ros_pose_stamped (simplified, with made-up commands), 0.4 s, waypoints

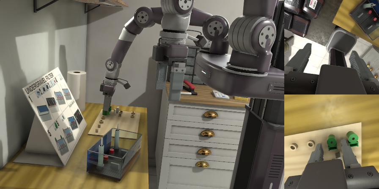R 511 -339 52, 9 -1 -100, -6 -100 0, 45. L 302 301 334, -1 0 -100, 25 -97 0, 94. Base. Camera 398 1010 519, -4 -96 -28, -100 2 9
right_pose: {position: {x: 0.5113, y: -0.3395, z: 0.0521}, orientation: {x: 0.999, y: -0.029, z: 0.045, w: 0.002}}
right_gripper: {position: 0.0445}
left_pose: {position: {x: 0.3021, y: 0.3009, z: 0.3336}, orientation: {x: 0.992, y: 0.128, z: -0.004, w: 0.002}}
left_gripper: {position: 0.0940}
base: {forward: 0.0000, left: 0.0000, turn_left: 0.000}

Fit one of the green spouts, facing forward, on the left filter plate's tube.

right_pose: {position: {x: 0.5126, y: -0.3401, z: 0.0335}, orientation: {x: 0.998, y: -0.034, z: 0.046, w: 0.002}}
left_pose: {position: {x: 0.3024, y: 0.3006, z: 0.3336}, orientation: {x: 0.992, y: 0.128, z: -0.004, w: 0.002}}
base: {forward: 0.0002, left: 0.0001, turn_left: 0.000}
